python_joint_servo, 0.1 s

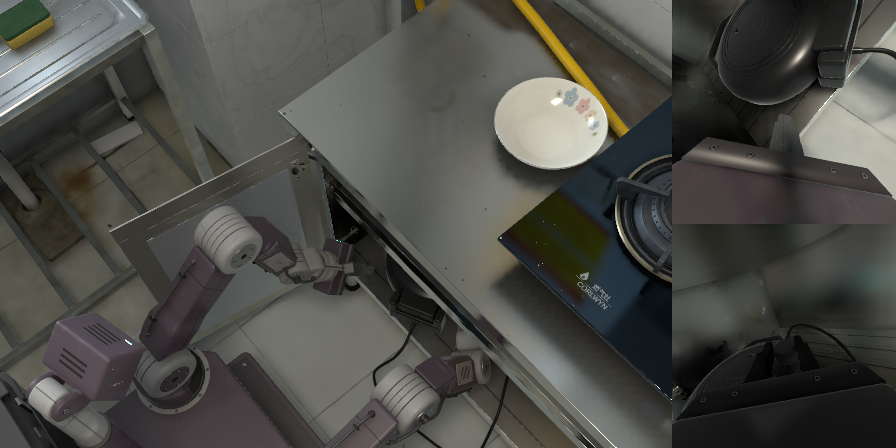R joints -2 70 75 133 53 30, 712 -7 123, 77 62 -18, 61 -79 -9, 35. L joints 2 41 124 160 24 -48, 530 168 50, 61 -12 -78, -74 -43 -52, 0. Torso joints 19. Camera 81 -485 1729, 25 41 -88, 77 -63 -8
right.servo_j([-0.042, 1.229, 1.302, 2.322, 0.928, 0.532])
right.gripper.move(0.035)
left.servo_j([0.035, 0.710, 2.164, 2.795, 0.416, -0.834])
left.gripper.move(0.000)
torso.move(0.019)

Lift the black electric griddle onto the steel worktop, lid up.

right.servo_j([0.014, 1.268, 1.231, 2.228, 0.926, 0.603])
right.gripper.move(0.025)
left.servo_j([0.035, 0.711, 2.167, 2.797, 0.419, -0.836])
